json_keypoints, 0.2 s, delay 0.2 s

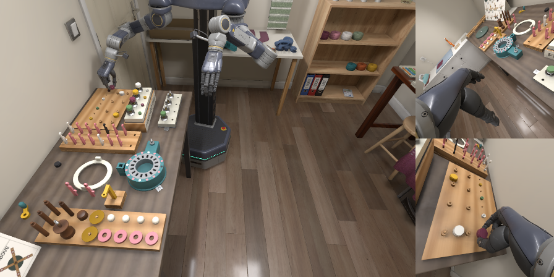R 443 -404 908, 0 0 -100, 96 -27 0, 11, tips 15 28 124, 15 64 126, 6 44 68, -10 40 60, -21 40 55. L 560 203 1097, 0 0 -100, -100 0 0, 96, tips 15 12 123, 21 -106 124, 4 -106 125, -13 -107 122, -28 -104 102. Base. Camera 1361 421 1629, -67 -18 -72, -27 96 1
{"right": {"points": [443.0, -404.0, 1027.6, 428.3, -399.7, 907.5, 458.6, -408.0, 907.7], "thumb": [15.0, 27.7, 124.4], "index": [15.0, 64.2, 125.6], "middle": [6.1, 44.0, 67.9], "ring": [-10.0, 40.2, 60.0], "little": [-21.5, 39.9, 54.6]}, "left": {"points": [559.8, 203.3, 1217.3, 501.5, 203.4, 1097.5, 617.5, 203.4, 1097.2], "thumb": [15.1, 12.0, 123.1], "index": [21.1, -105.7, 124.2], "middle": [4.0, -106.2, 125.3], "ring": [-12.5, -106.9, 121.5], "little": [-28.1, -104.4, 102.2]}, "base": [0.0, 0.0, 0.000]}

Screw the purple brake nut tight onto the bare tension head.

{"right": {"points": [445.7, -392.7, 1117.6, 436.3, -391.1, 997.5, 456.1, -394.0, 997.6], "thumb": [17.0, 42.7, 120.4], "index": [17.3, 48.8, 120.8], "middle": [6.2, 44.6, 63.4], "ring": [-10.0, 41.4, 56.5], "little": [-21.5, 41.1, 51.7]}, "left": {"points": [559.7, 203.4, 1217.1, 501.4, 203.3, 1097.3, 617.4, 203.4, 1097.0]}}
